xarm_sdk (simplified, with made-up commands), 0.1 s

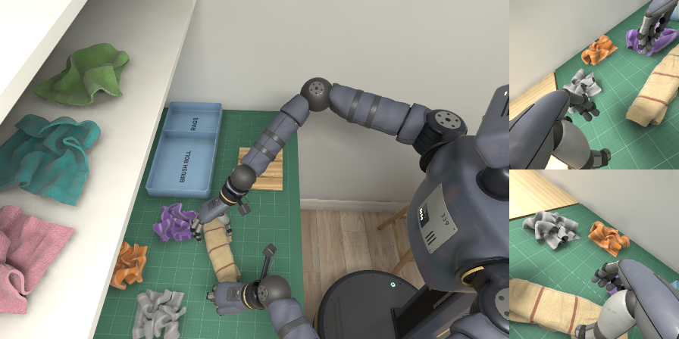R 659 -83 858, -4 23 -97, 96 26 2, 70, tips 15 4 124, 21 89 126, 4 89 125, -13 90 122, -28 92 108. L 588 111 875, 2 -13 -99, -100 8 -3, 52, tips 15 -13 124, 24 -80 126, 6 -80 125, -10 -40 66, -21 -39 59. Base. Camera 513 447 1840, 3 -63 -78, -100 -4 0
right.set_servo_cartesian([659.2, -82.9, 858.4, 178.6, -13.2, 105.7])
right.set_gripper_position(619)
right.move_thumb(15.0, 4.2, 124.3)
right.move_index(21.2, 89.2, 125.7)
right.move_middle(4.1, 89.2, 125.3)
right.move_ring(-12.7, 90.0, 121.7)
right.move_little(-27.6, 91.6, 108.4)
left.set_servo_cartesian([588.0, 111.2, 875.0, -178.3, -7.4, -94.5])
left.set_gripper_position(462)
left.move_thumb(15.0, -13.2, 124.3)
left.move_index(24.2, -80.4, 125.6)
left.move_middle(6.2, -80.4, 125.5)
left.move_ring(-9.9, -40.0, 65.8)
left.move_little(-21.2, -38.8, 59.2)
base.move(0.0, 0.0, 0.0)

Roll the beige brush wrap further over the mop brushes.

right.set_servo_cartesian([657.5, -85.1, 857.7, 181.5, -14.4, 106.0])
right.set_gripper_position(673)
right.move_thumb(15.0, 1.7, 124.3)
right.move_index(21.2, 92.0, 125.7)
right.move_middle(4.1, 92.0, 125.3)
right.move_ring(-12.7, 92.2, 121.7)
right.move_little(-27.7, 93.5, 107.6)
left.set_servo_cartesian([592.8, 81.7, 861.4, -177.5, -10.5, -87.9])
left.set_gripper_position(503)
left.move_thumb(15.1, -11.5, 124.3)
left.move_index(24.2, -82.8, 125.6)
left.move_middle(6.2, -83.1, 125.5)
left.move_ring(-10.0, -40.2, 65.8)
left.move_little(-21.5, -39.4, 59.6)
